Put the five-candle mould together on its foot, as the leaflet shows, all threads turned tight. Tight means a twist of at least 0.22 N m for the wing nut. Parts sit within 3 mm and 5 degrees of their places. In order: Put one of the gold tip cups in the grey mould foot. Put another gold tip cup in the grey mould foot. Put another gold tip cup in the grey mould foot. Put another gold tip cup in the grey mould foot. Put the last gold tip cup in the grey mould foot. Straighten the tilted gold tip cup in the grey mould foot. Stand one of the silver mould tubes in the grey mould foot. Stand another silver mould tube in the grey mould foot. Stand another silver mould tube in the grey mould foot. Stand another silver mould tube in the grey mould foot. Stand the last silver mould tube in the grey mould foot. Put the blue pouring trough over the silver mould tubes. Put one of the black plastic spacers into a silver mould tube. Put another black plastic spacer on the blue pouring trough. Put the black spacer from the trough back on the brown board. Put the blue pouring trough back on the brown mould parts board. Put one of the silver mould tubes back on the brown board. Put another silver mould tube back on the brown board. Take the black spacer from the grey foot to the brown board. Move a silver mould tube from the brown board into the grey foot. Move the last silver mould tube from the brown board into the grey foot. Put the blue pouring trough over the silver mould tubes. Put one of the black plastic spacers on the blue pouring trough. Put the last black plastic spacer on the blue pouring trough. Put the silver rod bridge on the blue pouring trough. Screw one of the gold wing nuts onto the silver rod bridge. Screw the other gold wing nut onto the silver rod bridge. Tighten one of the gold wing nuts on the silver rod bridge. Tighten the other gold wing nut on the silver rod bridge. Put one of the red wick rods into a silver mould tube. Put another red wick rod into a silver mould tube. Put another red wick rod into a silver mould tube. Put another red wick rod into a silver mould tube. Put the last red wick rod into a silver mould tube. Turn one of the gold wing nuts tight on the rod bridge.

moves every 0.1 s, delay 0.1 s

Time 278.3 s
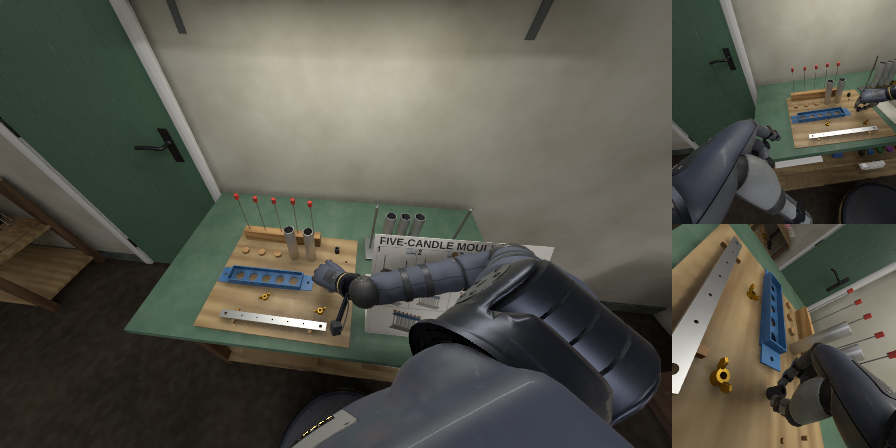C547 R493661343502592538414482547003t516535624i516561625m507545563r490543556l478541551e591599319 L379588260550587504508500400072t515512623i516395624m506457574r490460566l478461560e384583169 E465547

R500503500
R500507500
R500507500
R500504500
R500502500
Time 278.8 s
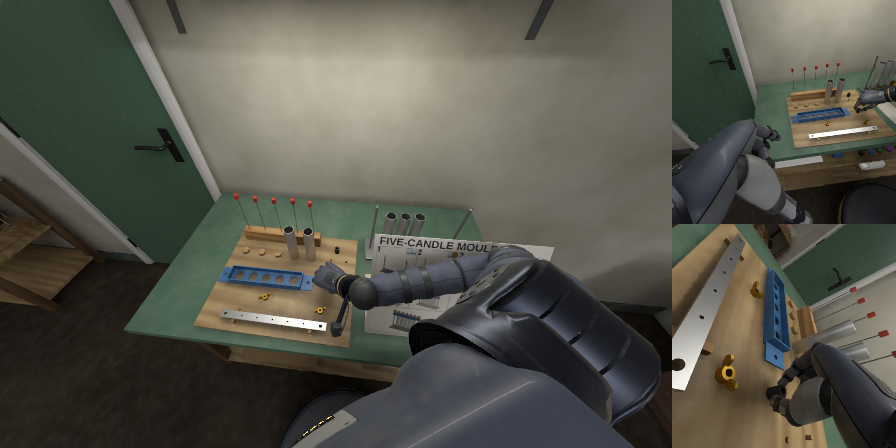C547 R493663343502592538414482547003t516535624i516561625m507545563r490543556l478541551e591599318 L379588260550587504508500400072t515512623i516395624m506457574r490460566l478461560e384583169 E465547

hold
hold
Rt500507498i500493498
Rt501500500i500499500
Rt500498500i500501500
Rt500497500i500503500
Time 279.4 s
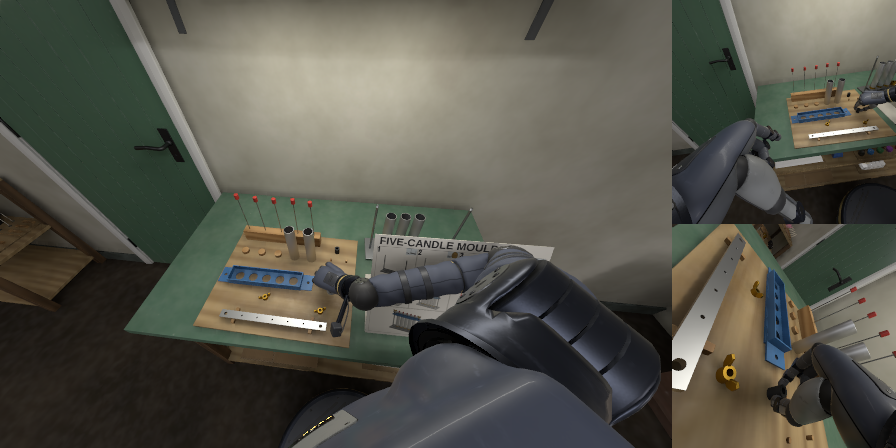C547 R493663343502592538414482547004t516534624i515562625m507545563r490543556l478541551e591600318 L379588260550587504508500400072t515512623i516395624m506457574r490460566l478461560e384583170 E465547

Rt500496500i500504500
Rt500491500i500508500m500500502r500499502l500499501
Rt500487500i500510500m500500504r500500504l500499504
Rt499490500m500500506r500499504l500499503
Rt499494500m500500506r500497504l501499505
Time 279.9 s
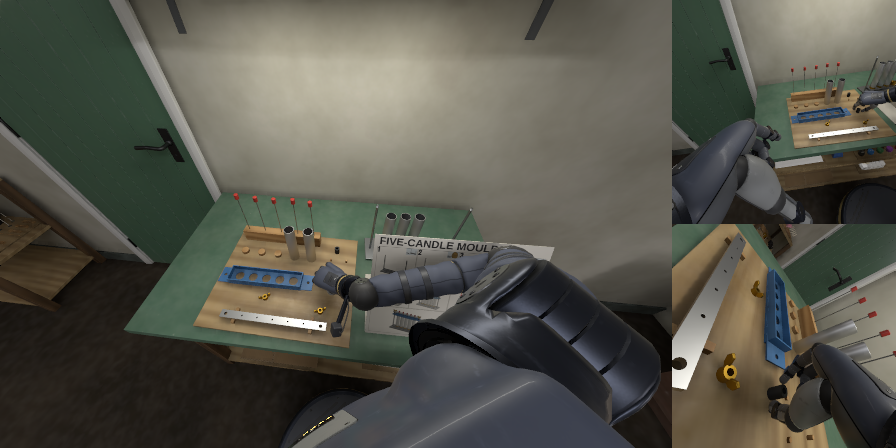C547 R493663343502592538414482547018t516525624i516570626m507545565r490542558l478541553e591600318 L379588260550587504508500400072t515512623i516395624m506457574r490460566l478461560e384583169 E465547

Rm500500506r500497504l500500503
Rm500499505r500498504
Rr500500502l500500502
R500494500501499500500r500500502
R500483500501498500500
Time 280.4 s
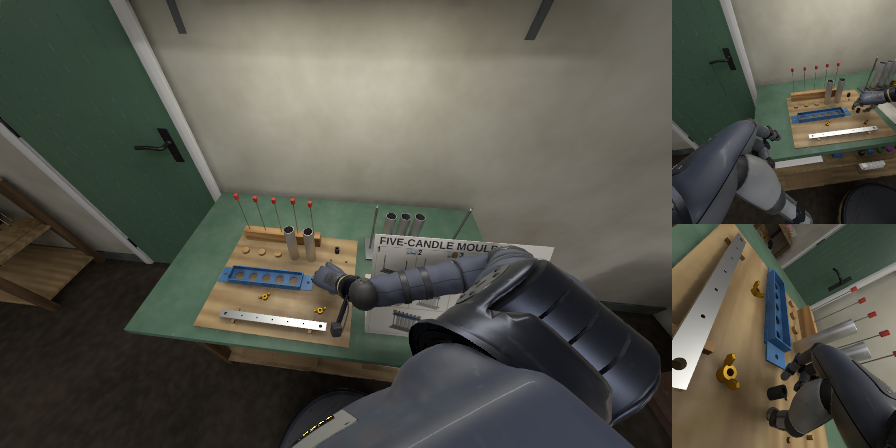C547 R493663343502592538414482547025t515519624i516575626m507544573r490539564l478540557e591600318 L379588260550587504508500400072t515512623i516395624m506457574r490460566l478461560e384583169 E465547

R501470503501494498500i499500500m500500501r500500502l501500501e506478515
R503459507501488496500r500501501
R503455514501484495500l501499501
R502455520501483495500
R498458526501483495500
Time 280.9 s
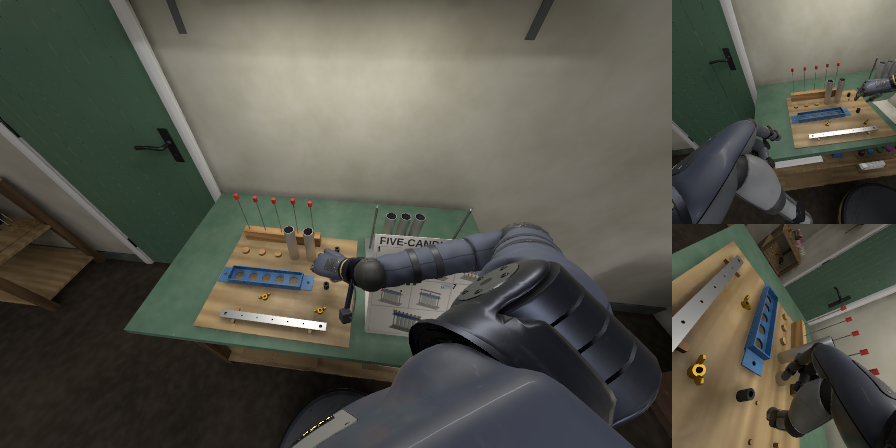C547 R494647346500591540406486532025t515519624i515575626m507544574r490540566l479540559e595586325 L379588260550587504508500400072t515512623i516395624m506457574r490460566l478461560e384583169 E465547

R493462532501483495500
R485467535501483495500
R478473536501483495500
R474481531501484495500
R475490525501486496500
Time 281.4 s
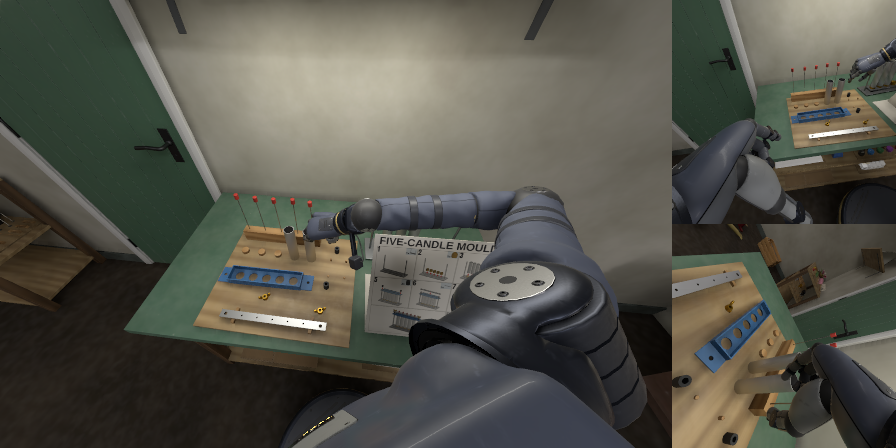C547 R488628363496591542400495501025t515519624i515575626m507544574r490540566l479539560e592573334 L379588260550587504508500400072t515512623i516395624m506457574r490460566l478461560e384583170 E465547

R480500517501489497500
R487508510501492498500
R494516505501495499500
R498521502
R500519500500499500500
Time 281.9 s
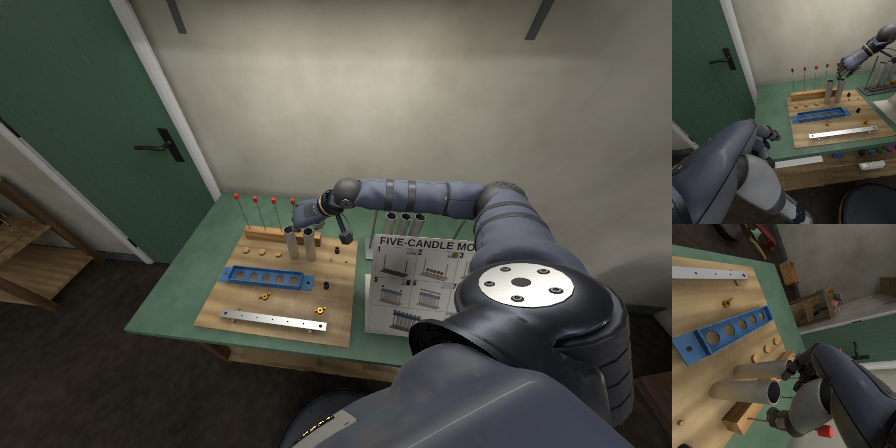C547 R479629371493590542401500483025t515519624i515575626m507544574r490540566l479539560e582575340 L379588260550587504508500400072t515512623i516395624m506457574r490460566l478461560e384583169 E465547

R500510499
hold
hold
hold
hold
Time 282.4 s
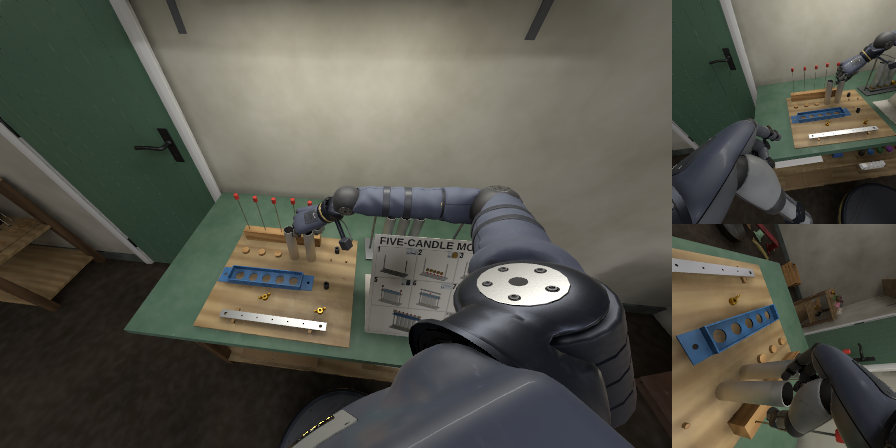C547 R478634371492590542402500482025t515519624i515575626m507544574r490540566l479539560e582577339 L379588260550587504508500400072t515512623i516395624m506457574r490460566l478461560e384583169 E465547

Rt500504500i500495500
Rt500505500i500494500
Rt500505500i500494500
Rt500504500i500494500
Rt500499500i500494500
Rt500507498i501492498m500500499r500500499l500500499
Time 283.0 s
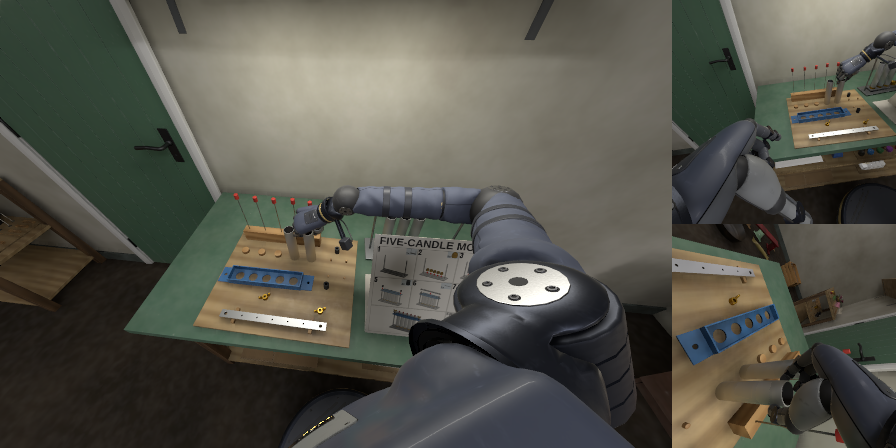C547 R478634371492590542402500482018t515523625i515569626m507544574r490540566l479539560e582577339 L379588260550587504508500400072t515512623i516395624m506457574r490460566l478461560e384583169 E465547

Rt501516496i502485495m500500497r500500497l500500498
Rt502524493i503481493l501500497
R500498500m500500497r500500497
R500488500i504480494m500500497r500500497l501501497
R502477500500501500500m500500497r500500497
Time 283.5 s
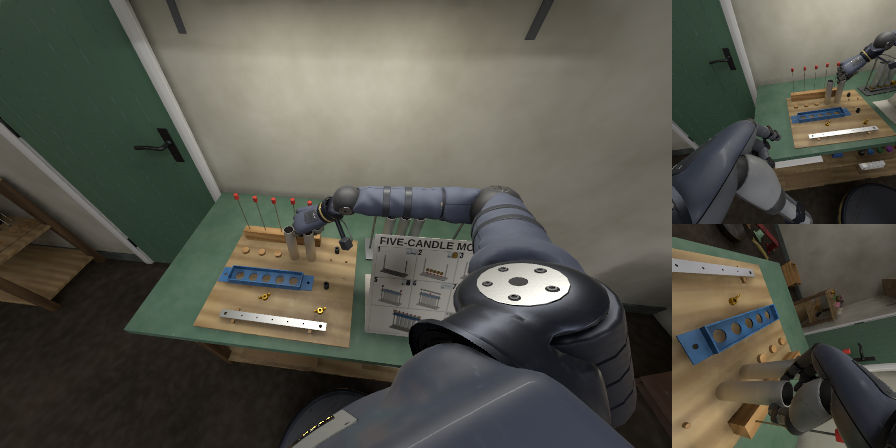C547 R478633371492591542402500482016t515524624i515567625m507544571r490540563l479539557e582577339 L379588260550587504508500400072t515512623i516395624m506457574r490460566l478461560e384583169 E465547

R508473499500505500500m500500497r500500497l500500498
R516473496500510500500t502521494i502479493m500500497r500500497l500500498
R528474494500515500500
R539476493500518500500m500500497r500501498l500501498
R547480493500519500500
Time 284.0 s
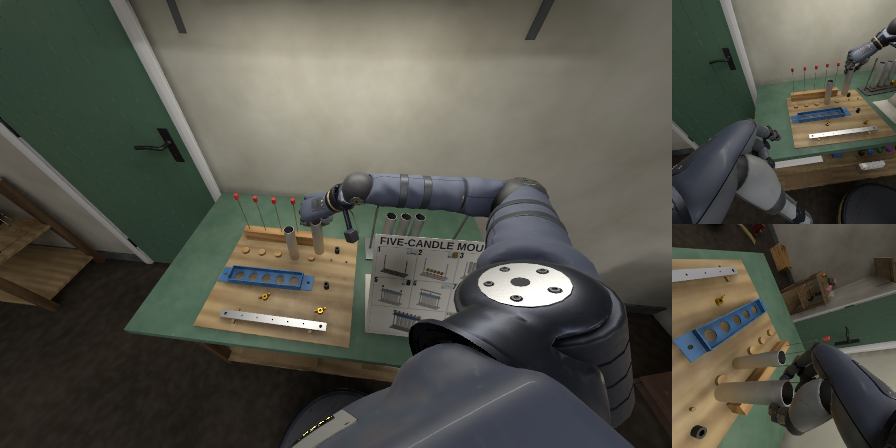C547 R488619369500590543400500499016t515525624i516567625m507544567r491540559l479540553e588571337 L380588260550587504508500400072t515512623i516395624m506457574r490460566l478461560e384583169 E465547

R549484493500520500500m500500497r499501498l500501498
R549487494500520499500
R549489494499519499500
R550491495499519500500m500501499r500502499l500501499
R551492496500520500500
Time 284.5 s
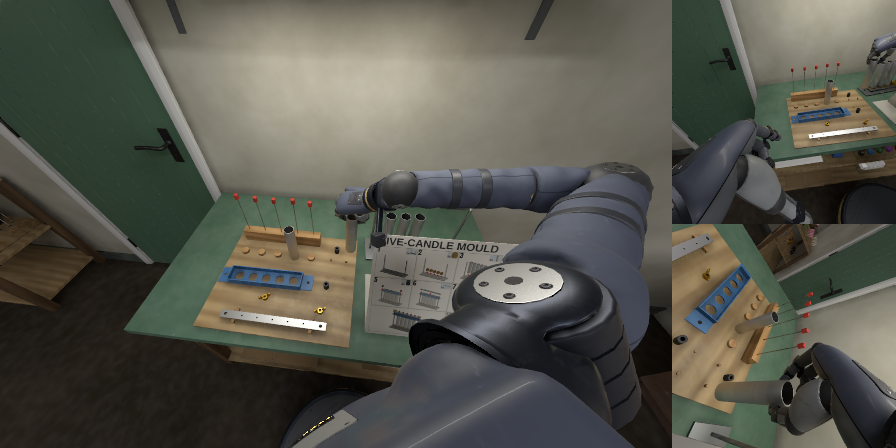C547 R515611366515590540406500534016t515525624i515567625m507544563r490541557l479541551e606555324 L379588260550587504508500400072t515512623i516395624m506457574r490460566l478461560e384583169 E465547

R551494496500520499500
R551495498500520499500e518470466
R551497500499519500500e514472465
R551497501499519500500
R552499502500520499500
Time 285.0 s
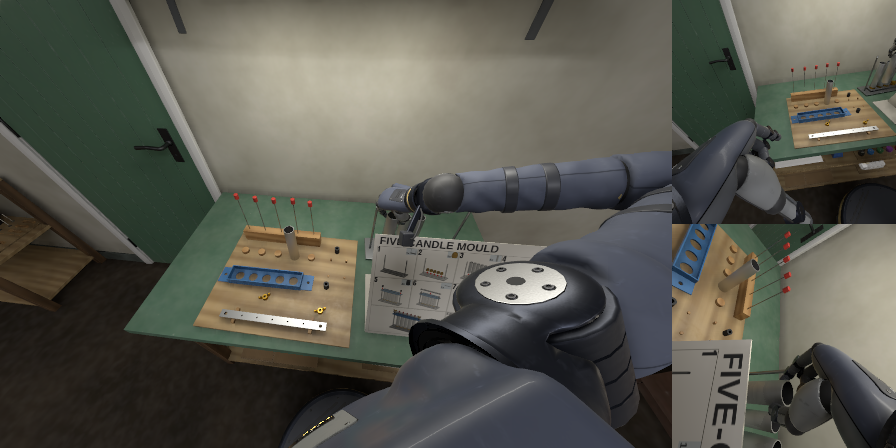C547 R542609364528591532425500566016t515525624i515567625m507545563r490543556l478542551e616536306 L379587260550587504508500400072t515512623i516395624m506457574r490460566l478461560e384583169 E465547

R552499504500520499500
R551501508500519500500
R551502511500519500500
R550504514500520499500
R548507518500520499500
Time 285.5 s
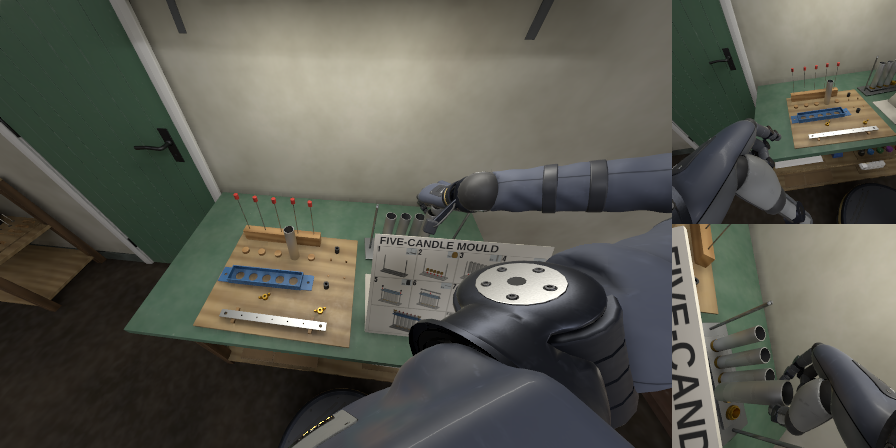C547 R571609367537591520453500588016t515525624i515567625m507545563r490543556l478542551e619526292 L379587260550587504508500400072t515512623i516395624m506457574r490460566l478461560e384583170 E465547

R542510521500518500500
R534513523500516500500
R523517521500514499500
R514521517500512499500
R506523510500508500500
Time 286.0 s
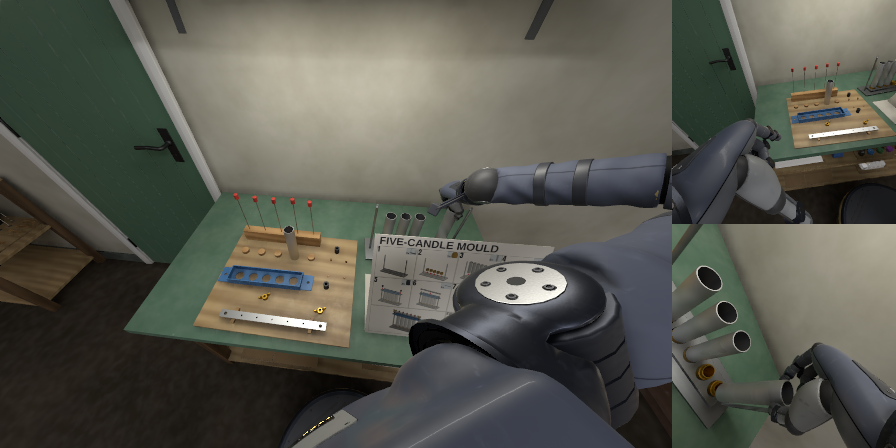C547 R589616377542590507482501598016t515525624i515567625m507545563r490543556l478542551e618529296 L379587260550587504508500400072t515512623i516395624m506457574r490460566l478461560e384583169 E465547

R502522504500505500500
R500513501
hold
R500500500
hold
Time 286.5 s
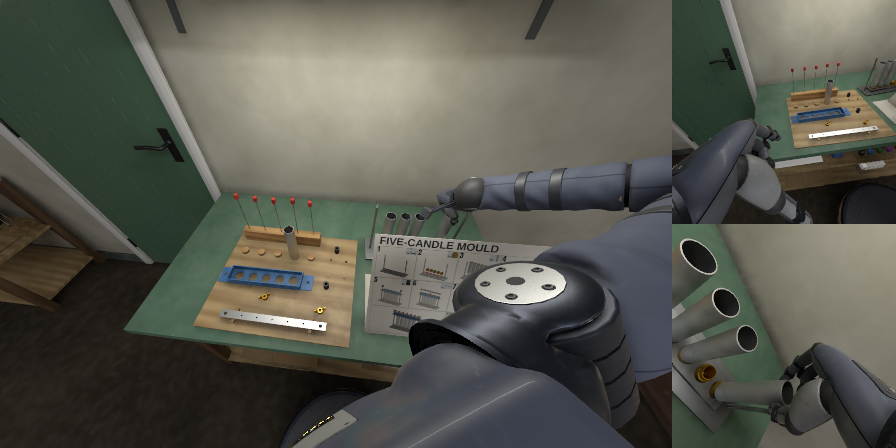C547 R590624379542590504488501599016t515525624i515567625m507545563r490543556l478542551e618534302 L379587260550587504508500400072t515512623i516395624m506457574r490460566l478461560e384583169 E465547

hold
R500500502
R500501503
R500501503
R500501501
R500502500
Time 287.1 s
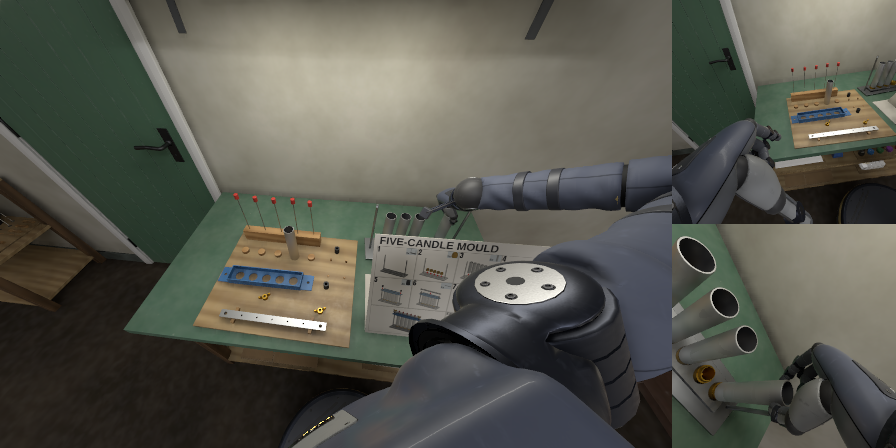C547 R590624380542590504488501599016t515525624i515567625m507545563r490543556l478542551e617535303 L379587260550587504508500400072t515512623i516395624m506457574r490460566l478461560e384583169 E465547

R500503500
R500504500
R500505500
R500505500
R500504500
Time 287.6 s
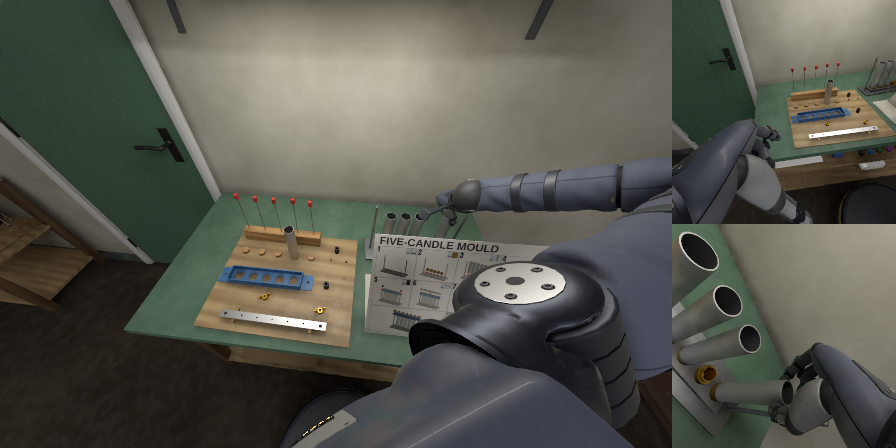C547 R590626381542590505488501599016t515525624i515567625m507545563r490543556l478542551e617536304 L379587260550587504508500400072t515512623i516395624m506457574r490460566l478461560e384583169 E465547

R500503499
R500501499
hold
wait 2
Rt503521494
hold
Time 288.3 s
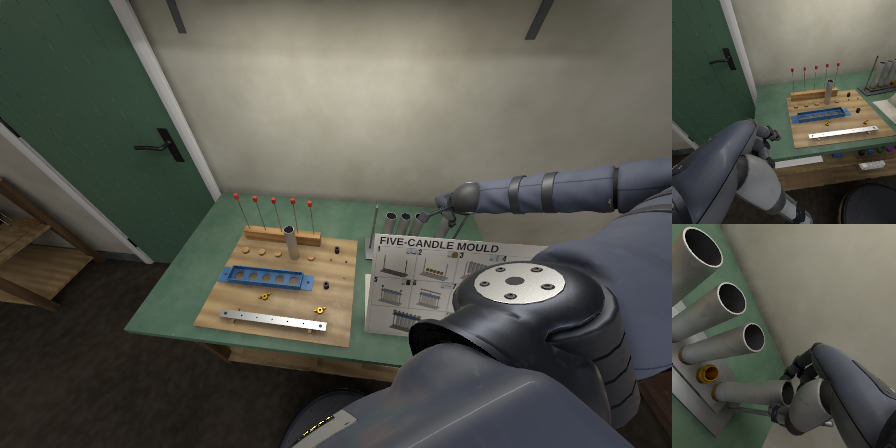C547 R590627380542590505488501599016t515525624i515567625m507545563r490543556l478542551e617536305 L379587260550587504508500400072t515512623i516395624m506457574r490460566l478461560e384583170 E465547

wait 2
Rt501511498i501489497
Rt499500500i500499500
Rt500498500i500502500
Rt500498500i500503500
Rt500497500i500504500
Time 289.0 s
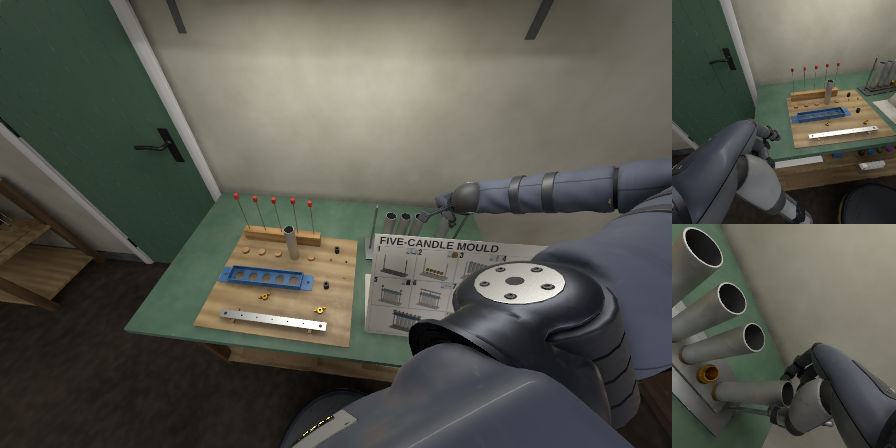C547 R590627380542590505488501599019t515522624i515569625m507545563r490543556l478542551e617536305 L379587260550587504508500400072t515512623i516395624m506457574r490460566l478461560e384583170 E465547

Rt500496500i500505500m500499503r500499502l500499501
Rm500499507r500497503l501498505
Rm500498507r500498506l500499504
Rm499499507r500499504l501498504
Rm499500505l500499504
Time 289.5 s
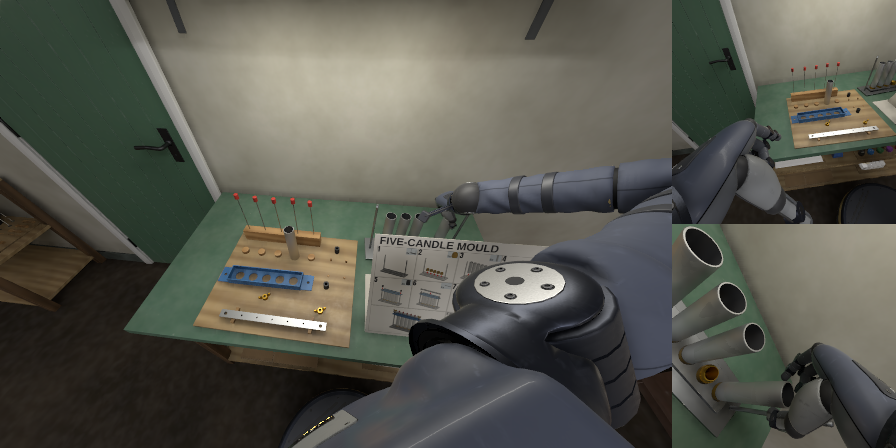C547 R590627380542590505488501599025t515518624i515574625m507543569r490540560l478540555e617536305 L379587260550587504508500400072t515512623i516395624m506457574r490460566l478461560e384583169 E465547

R500495500r500500502l501499504
R500487500r500500502l500500503
R494480499501501500500m500500501r500500502
R485478496t500501500r500500502l500500501e502500495
R473480493501505502500r500500502
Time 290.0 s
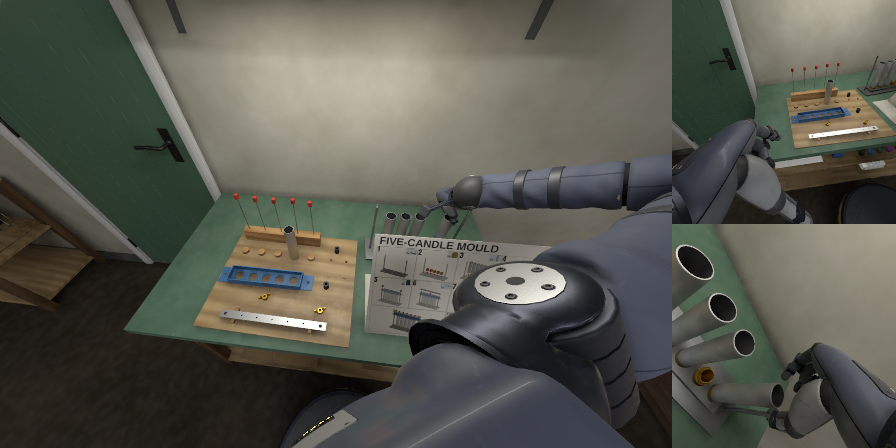C547 R589621380542590505489500599026t515518624i515575625m506543574r490540564l478539559e617535303 L379587260550587504508500400072t515512623i516395624m506457574r490460566l478461560e384583169 E465547

R461482491501511506500r500500502
R453485490502514508500
R451487489502515508500
R451490489502516508500
R451492489502516509500
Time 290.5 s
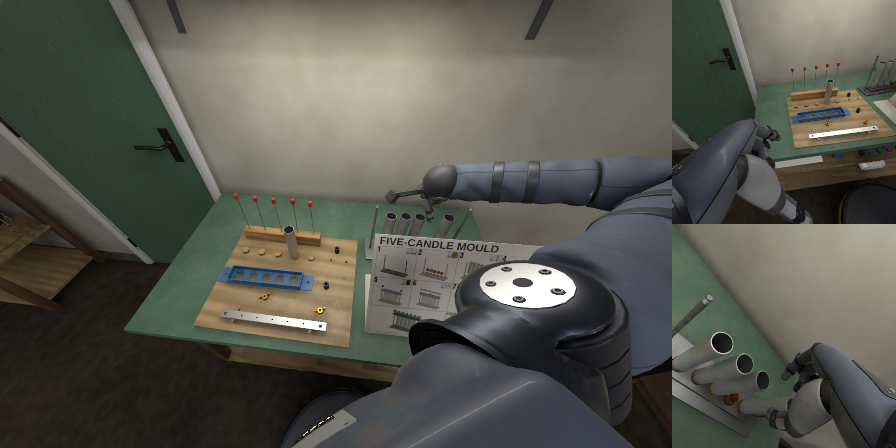C547 R566613375532595500511496599025t515519624i515575625m506543574r490540566l479539559e616541309 L379587260550587504508500400072t515512623i516395624m506457574r490460566l478461560e384583169 E465547

R450493490502516509500
R450494490502516508500
R449495491502515508500
R449497492502515508500
R451498493502515508500e455525534
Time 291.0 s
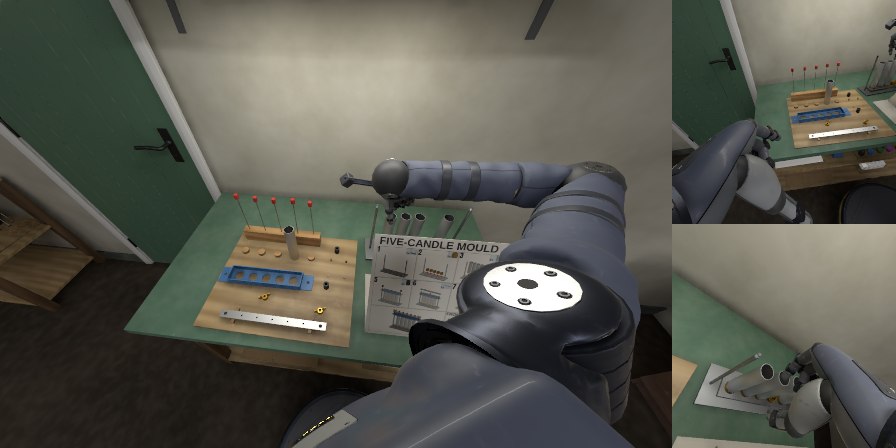C547 R538610370516599498539496592025t515519624i515575625m506543574r490540566l479539559e602557328 L379587260550587504508500400072t515512623i516395624m506457574r490460566l478461560e384583169 E465547

R453499494502514508500e457514530
R454500495502514508500e455496529
R452502496501513507500e452487528
R450502497501511506500e448486525
R448505498501506503500e446494520
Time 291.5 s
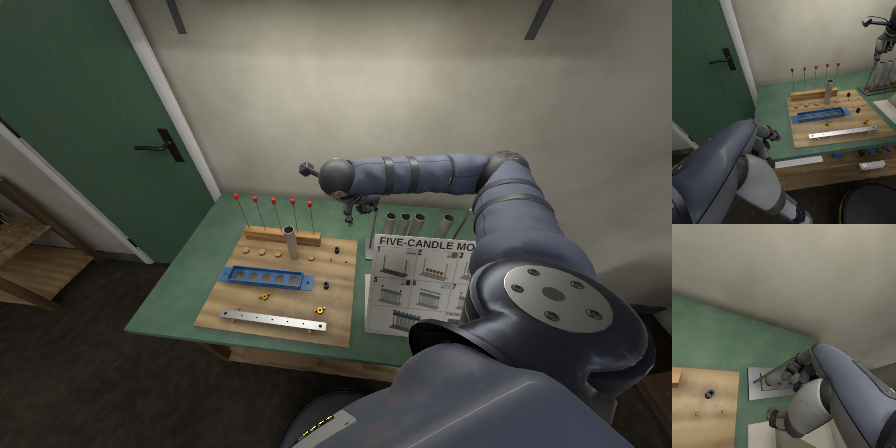C547 R512610367502600499562500579025t515519624i515575625m506543574r490540566l479539559e578562345 L379588260549587504508500400072t515512623i516395624m506457574r490460566l478461560e384583169 E465547

R448507500e445494516
R448509501e447485513
R449511504e447480509
R450513506500500501500e445481504
R452517508e450490500
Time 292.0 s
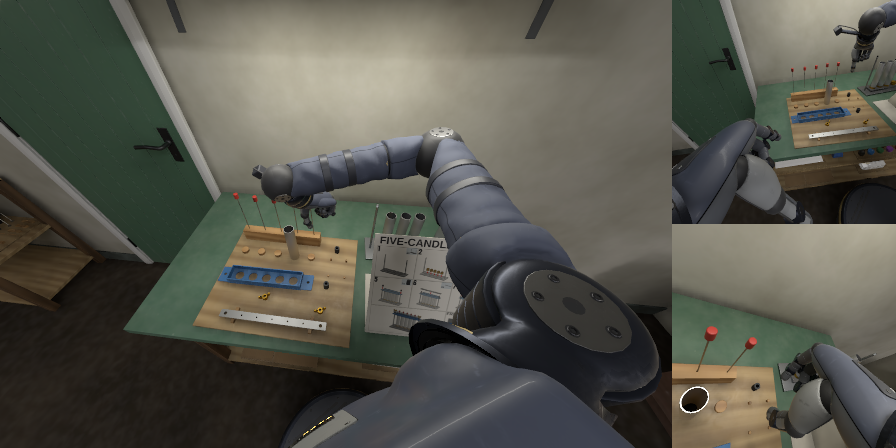C547 R484615368501600500564500577025t515519624i515575625m506543574r490540566l479539559e549555354 L379587260550587504508500400072t515512623i516395624m506457574r490460566l478461560e384583170 E465547

R455521510e452505496
R461523511e460513495
R472524509e470515494
R484524506e481516495
R493523503e491512497
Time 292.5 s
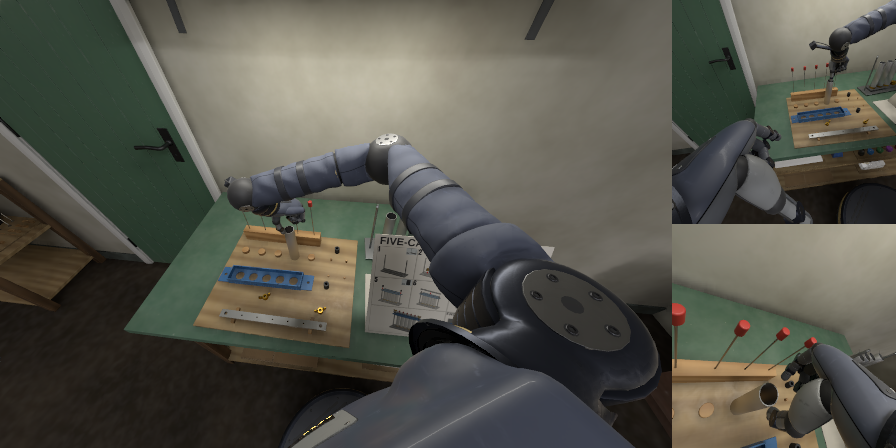C547 R464627373500600500565500576025t515519624i515575625m506543574r490540566l479539559e526557352 L380588260550587504508500400072t515512623i516395624m506457574r490460566l478461560e385584169 E465547

R499523500e496512498
R501512500
R500503500
hold
hold
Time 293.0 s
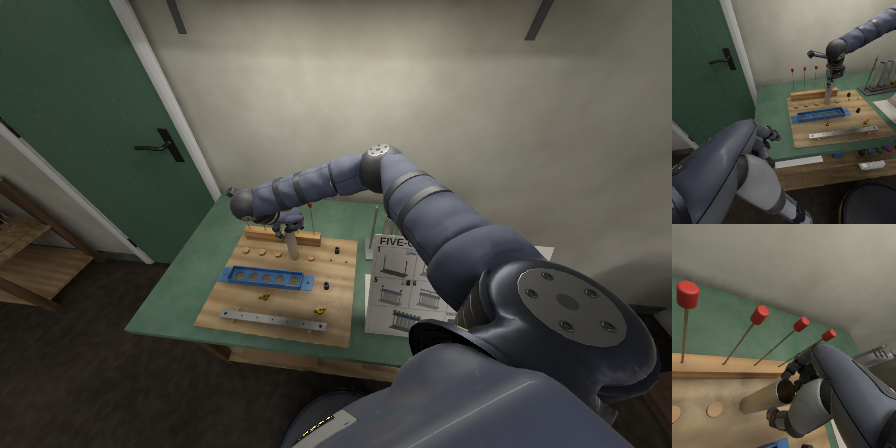C547 R463634374500600500564500577025t515519624i515575625m506543574r490540566l479539559e523561351 L379588260550587504508500400072t515512623i516395624m506457574r490460566l478461560e384583169 E465547

hold
R502500500t500501500i500498500
Rt500504500i500495500
hold
Rt500504500i500495500
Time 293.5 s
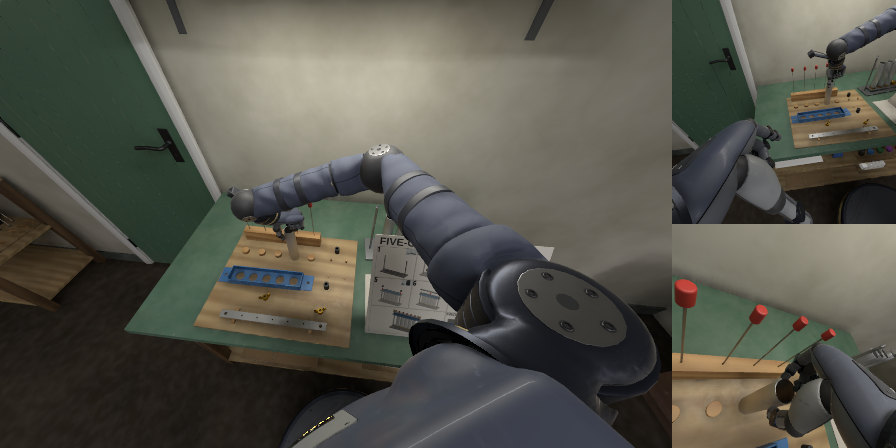C547 R463634374500600500564500577021t516521624i515572625m506543574r490540566l479539559e524561351 L379588260550587504508500400072t515512623i516395624m506457574r490460566l478461560e384583169 E465547

Rt500503500i500495500
Rt500503500i500495500
Ri500496499
Rt500511498i501489497m500501498r500500498l500500498
Rt501519495i503482494m500500497r500500497l501500497
R501498501t502521494i503480494m500500497
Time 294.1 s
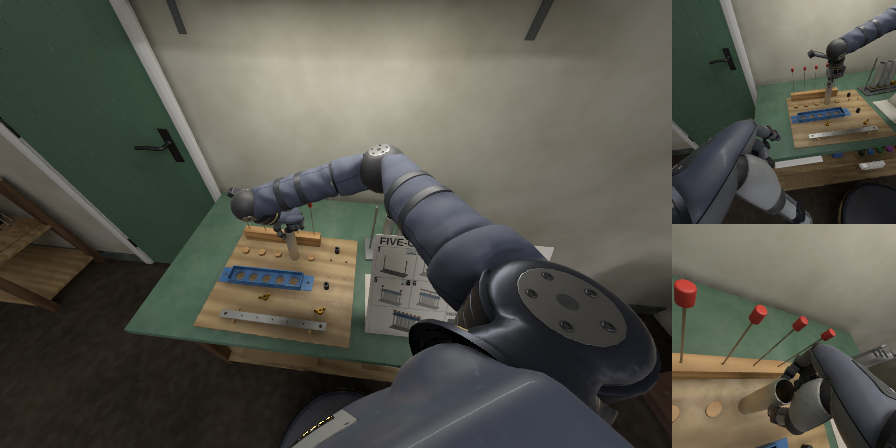C547 R463634374500600500564500577017t515524624i515568625m506543573r490540565l478539559e524561351 L379588260550587504508500400072t515512623i516395624m506457574r490460566l478461560e384583170 E465547

R501487500t502522494i503479494m500500497r500500497l501501497
R501473500500499500500m500500497r500500497
R505460501500494500500t502521494m500500497l501501498
R512452501500489500500m500500497r500500497l500500498e524471506 Le500501500
R521451502500487500500e534469506 Le500501500
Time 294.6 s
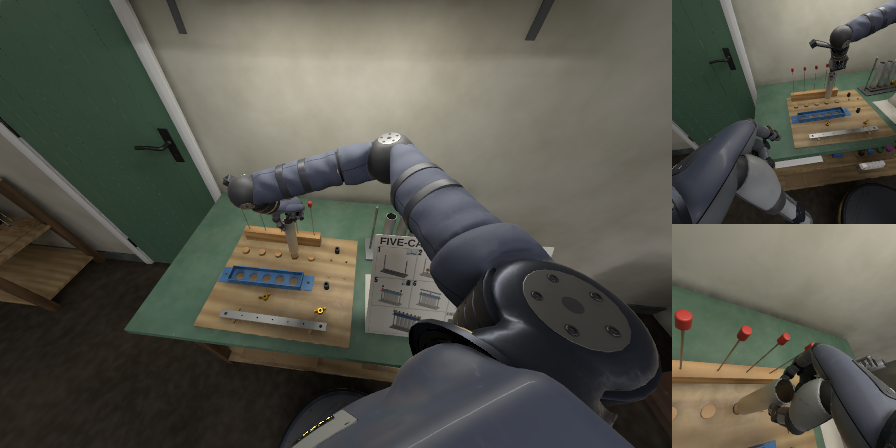C547 R465621374500600500560500580016t515525624i516567625m506543568r490540561l479540555e527556352 L380588260550587504508500400072t515512623i516395624m506457574r490460566l478461560e385583169 E465547

R529454503500486500500m500500497r500501497l500500498e543472504
R536458503500486500500e550478501
R540461502500486499500e554481497
R542465501499487499500m500501498r499501499l500501499e555486493
R543466502499487500500e557487488
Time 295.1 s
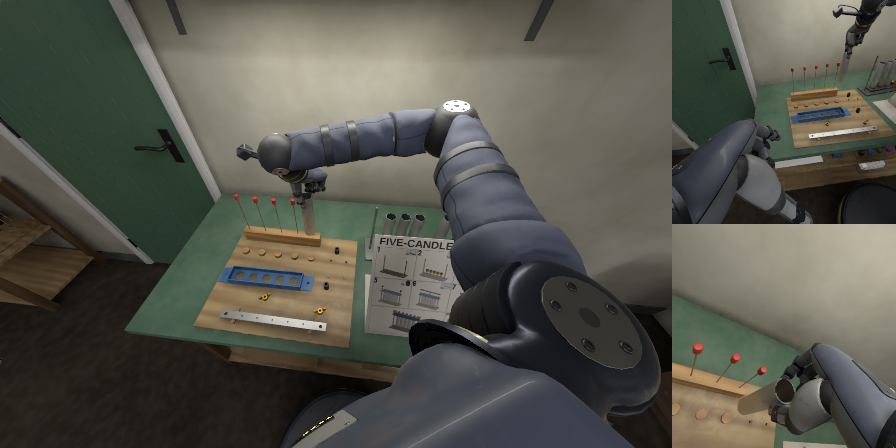C547 R482598375500600500537500593016t515525624i516567625m506543565r491541557l479540552e550543353 L379588260550587504508500400072t515512623i516395624m506457574r490460566l478461560e384583169 E465547

R545469502500486500500
R548471501500486499500m500501499r500501499l500501499
R549473501500486499500
R550475502500487500500
R550477502500487500500
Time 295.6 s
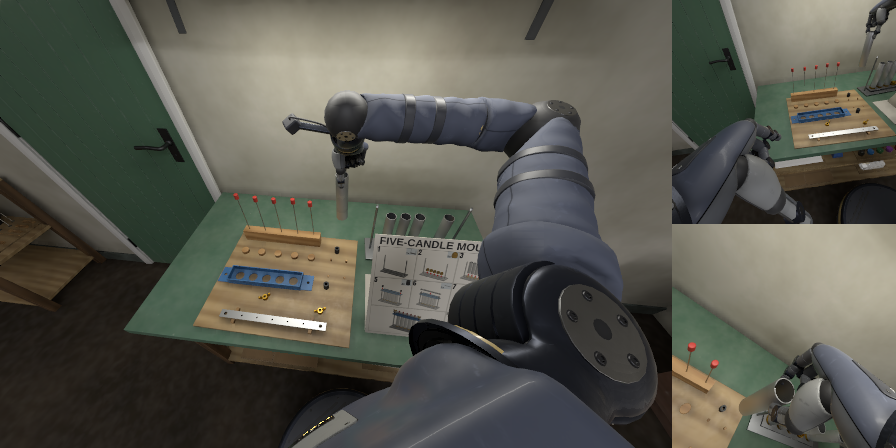C547 R507582376500600500513500599016t515525624i515567625m506545562r490542556l478542551e582540343 L379587260550587504508500400072t515512623i516395624m506457574r490460566l478461560e384583170 E465547

R551479501500486500500
R552482501500486499500
R553484502500486499500
R553487502500486499500
R554490502500486500500
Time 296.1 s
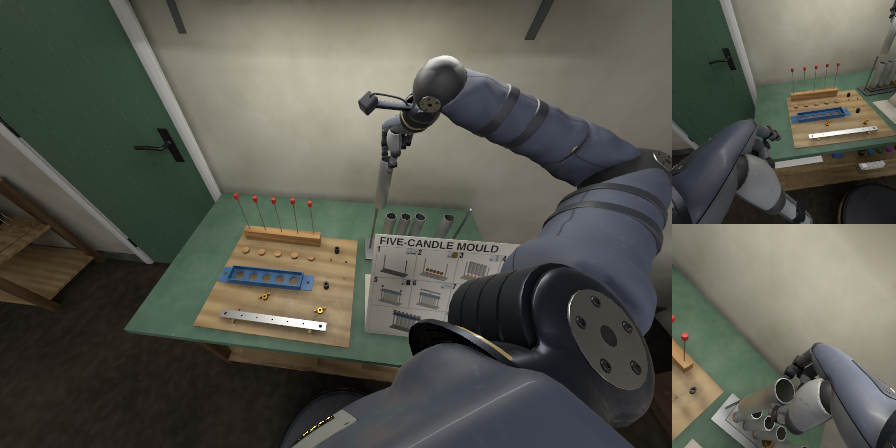C547 R535572376500600500487500599016t515525624i515567625m506545562r490542556l478542551e607548323 L379588260550587504508500400072t515512623i516395624m506457574r490460566l478461560e384583170 E465547

R555495503500486500500e522524462
R555500503500487499500e518524464
R552508503500487499500e513522468
R548517504499487499500
R541527504500490500500
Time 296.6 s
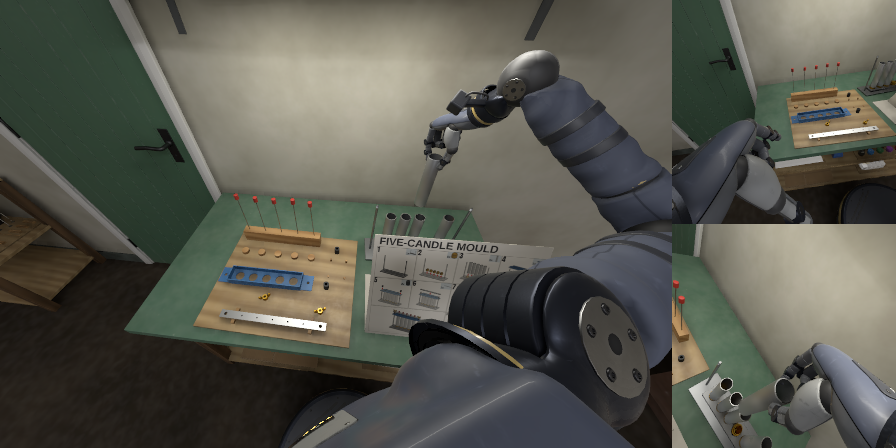C547 R564573378500600500463500593016t515525624i515567625m506545562r490542556l478542551e618561303 L379588260550587504508500400072t515512623i516395624m506457574r490460566l478461560e384583170 E465547

R534535504500493500500
R525544504t503521494r500501500e504512479
R518549504e503512481
R511553503e502509484
R506554502e501507488
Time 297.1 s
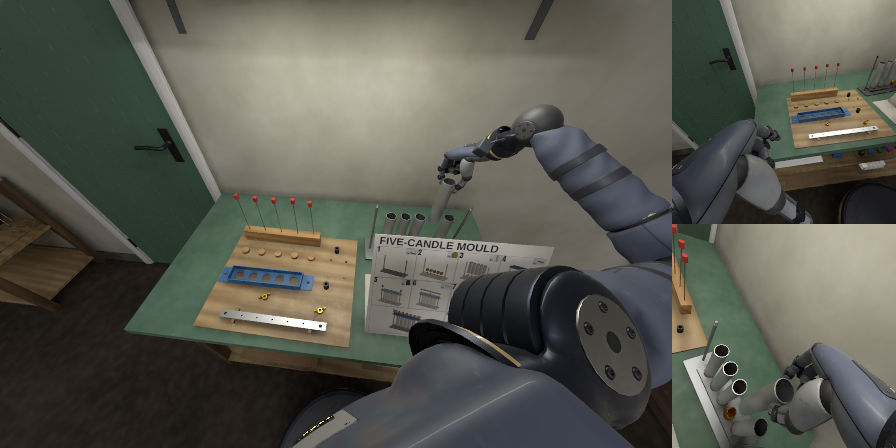C547 R578595380500600499455501589016t516525624i515567625m506545562r490543556l478542551e621567290 L379587260550587504508500400072t515512623i516395624m506457574r490460566l478461560e384583170 E465547

R503553502e500507492
R501551501e500505494
R501543500501500500500e500504496
R500532500e500502498
R500517500e500501499
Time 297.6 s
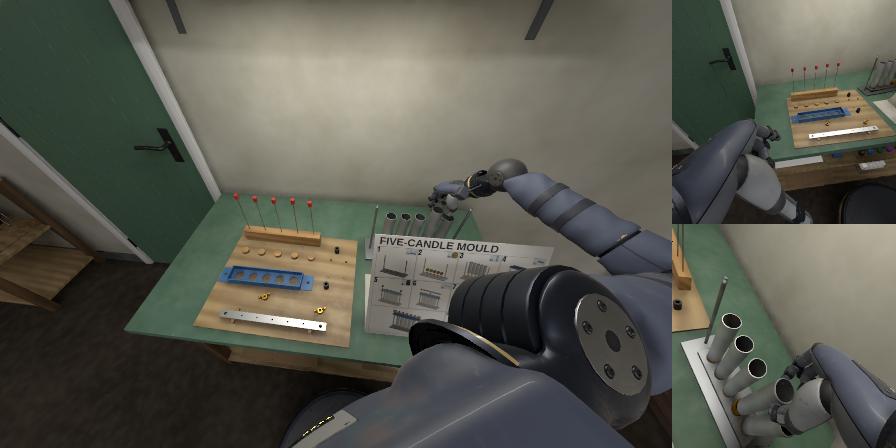C547 R580621380500600499455501589016t516525624i515567625m506545562r490543556l478542551e622570286 L379587260550587504508500400072t515512623i516395624m506457574r490460566l478461560e384583169 E465547

Re500501499
hold
hold
hold
hold
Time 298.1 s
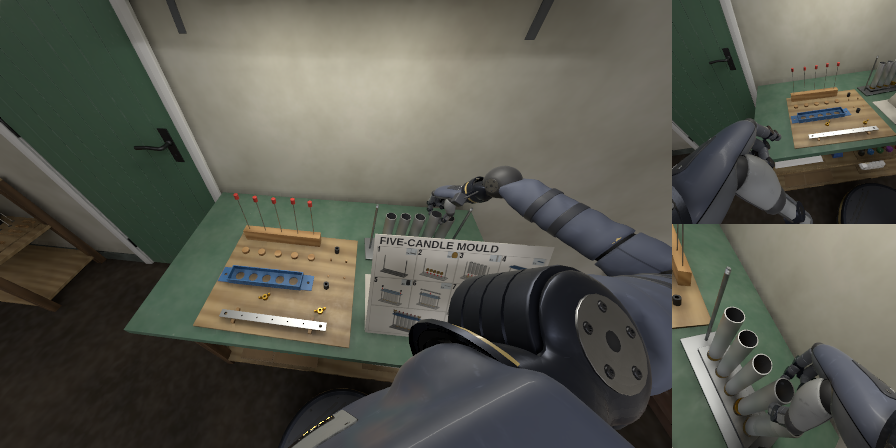C547 R580624380500600500455500589016t516525624i515567625m506545562r490543556l478542551e622571286 L379588260550587504508500400072t515512623i516395624m506457574r490460566l478461560e384583170 E465547

R499500500
R498501500
R498502500
R499502500
R499502500
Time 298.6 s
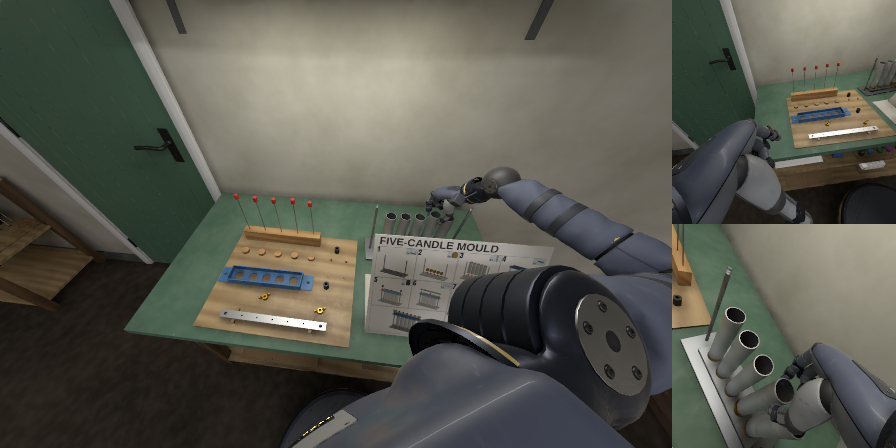C547 R579625380500600500455500589016t516525624i515567625m506545562r490543556l478542551e622571286 L379588260550587504508500400072t515512623i516395624m506457574r490460566l478461560e384583170 E465547

R500503500
R500504500
R500504500
R500504500
R500504500
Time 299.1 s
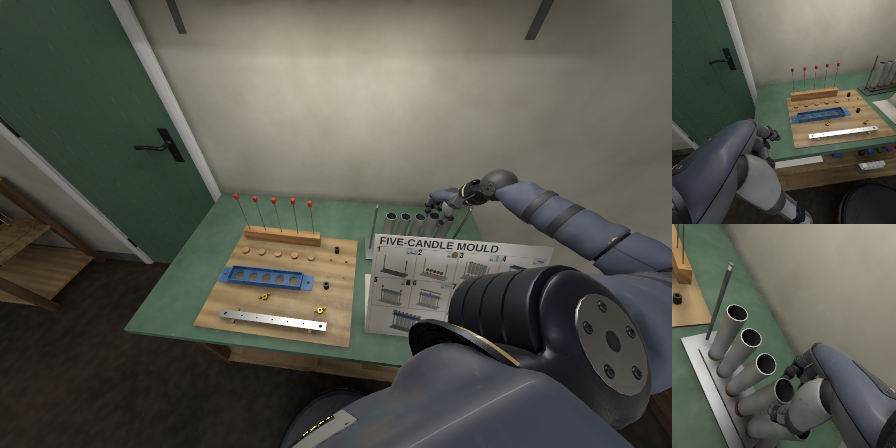C547 R579627381500600500455500589016t516525624i515567625m506545562r490543556l478542551e622571287 L379588260550587504508500400072t515512623i516395624m506457574r490460566l478461560e384583170 E465547

R500503500
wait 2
Rt502516496i502485496
Rt501505499i501495499
Rt500499500i500501500
Rt500498500i500502500
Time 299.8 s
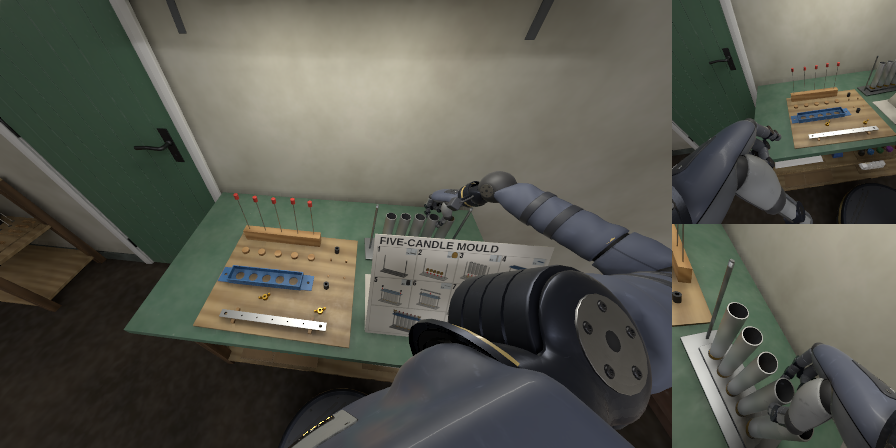C547 R579628381500600500455500589018t516524624i516569626m506545562r490543556l478542551e622571287 L379588260550587504508500400072t515512623i516395624m506457574r490460566l478461560e384583170 E465547

Rt500497500i500503500
Rt500496500i500504500
Rt500489500i500512500m500499505r500498503l500498504
Rt500486500i500514500m500498507r500497504l500499503
Rt499490500m500499508r500498507l501498506
Rm500500506
